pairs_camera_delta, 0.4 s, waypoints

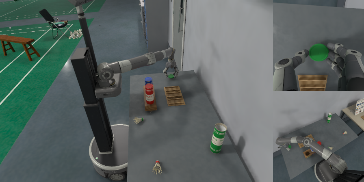R 381 -176 2009, 12 79 59, 99 -10 -7, 64, tips 0 -44 176, 30 36 177, 0 44 178, -30 39 177. Base. Camera 1133, -9 -80 -59

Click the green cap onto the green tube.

position x=-68 y=-60 z=-12 rotation rx=-0.8 ry=-5.7 rz=-4.0 grip=-15 thumb thumb_x=+0 thumb_y=+5 thumb_z=-1 index index_x=+0 index_y=-1 index_z=+0 middle middle_x=+0 middle_y=-9 middle_z=-1 ring ring_x=+0 ring_y=-1 ring_z=+0 | base forward=+0 left=+0 turn_left=+0.0
